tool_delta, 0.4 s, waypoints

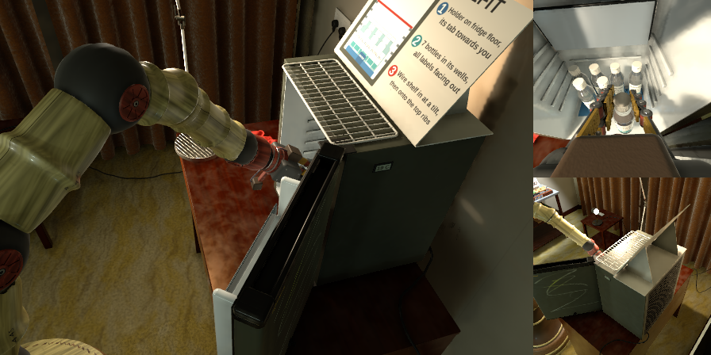R 181 739 770, 78 58 25, 29 2 -96, 31. Base. Camera 1780, 3 69 72, 100 -5 0

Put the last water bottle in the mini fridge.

R534505577486502510489 B500500500
